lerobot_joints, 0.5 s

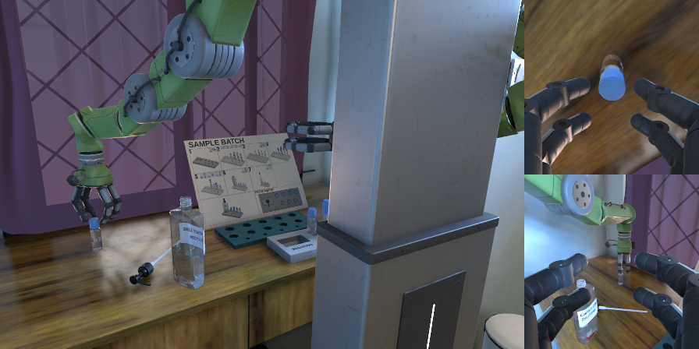R joints -11 -68 7 130 124 -56 -13, 215 6 1091, 58 82 0, 82 -58 -1, 41, tips 18 -29 146, 18 28 146, -18 28 146, -18 -29 146. L joints 23 27 20 35 30 -99 -124, 560 402 844, 0 0 -100, 66 75 0, 38, tips 19 27 147, 18 -27 147, -18 -27 146, -18 27 146. Torso joints 825. Base. Camera -458 445 1206, 85 -46 -25, -48 -88 1
{"right_j1.pos": -10.5, "right_j2.pos": -67.6, "right_j3.pos": 7.3, "right_j4.pos": 129.9, "right_j5.pos": 124.4, "right_j6.pos": -55.9, "right_j7.pos": -12.9, "right_grip.pos": 32, "right_thumb_x.pos": 18.4, "right_thumb_y.pos": -28.6, "right_thumb_z.pos": 146.2, "right_index_x.pos": 18.4, "right_index_y.pos": 28.4, "right_index_z.pos": 146.4, "right_middle_x.pos": -18.4, "right_middle_y.pos": 28.5, "right_middle_z.pos": 146.1, "right_ring_x.pos": -18.4, "right_ring_y.pos": -28.7, "right_ring_z.pos": 146.4, "left_j1.pos": 23.0, "left_j2.pos": 27.1, "left_j3.pos": 19.9, "left_j4.pos": 35.3, "left_j5.pos": 30.2, "left_j6.pos": -99.0, "left_j7.pos": -123.9, "left_grip.pos": 30, "left_thumb_x.pos": 18.8, "left_thumb_y.pos": 26.6, "left_thumb_z.pos": 146.6, "left_index_x.pos": 18.4, "left_index_y.pos": -27.3, "left_index_z.pos": 146.7, "left_middle_x.pos": -18.4, "left_middle_y.pos": -27.2, "left_middle_z.pos": 146.2, "left_ring_x.pos": -18.4, "left_ring_y.pos": 27.0, "left_ring_z.pos": 146.1, "t1.pos": 824.6, "forward.pos": 0.0, "left.pos": 0.0, "turn_left.pos": 0.0}

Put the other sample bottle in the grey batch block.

{"right_j1.pos": -10.5, "right_j2.pos": -67.6, "right_j3.pos": 7.3, "right_j4.pos": 129.9, "right_j5.pos": 124.4, "right_j6.pos": -55.9, "right_j7.pos": -12.8, "right_grip.pos": 33, "right_thumb_x.pos": 18.4, "right_thumb_y.pos": -28.0, "right_thumb_z.pos": 146.0, "right_index_x.pos": 18.4, "right_index_y.pos": 28.5, "right_index_z.pos": 146.2, "right_middle_x.pos": -18.4, "right_middle_y.pos": 28.6, "right_middle_z.pos": 146.0, "right_ring_x.pos": -18.4, "right_ring_y.pos": -29.0, "right_ring_z.pos": 145.9, "left_j1.pos": 22.9, "left_j2.pos": 27.6, "left_j3.pos": 18.7, "left_j4.pos": 34.8, "left_j5.pos": 29.3, "left_j6.pos": -97.0, "left_j7.pos": -124.7, "left_grip.pos": 24, "left_thumb_x.pos": 18.8, "left_thumb_y.pos": 21.1, "left_thumb_z.pos": 146.6, "left_index_x.pos": 18.4, "left_index_y.pos": -21.3, "left_index_z.pos": 146.7, "left_middle_x.pos": -18.4, "left_middle_y.pos": -22.2, "left_middle_z.pos": 146.2, "left_ring_x.pos": -18.4, "left_ring_y.pos": 22.5, "left_ring_z.pos": 146.1, "t1.pos": 824.6, "forward.pos": -0.1, "left.pos": -0.1, "turn_left.pos": 0.0}
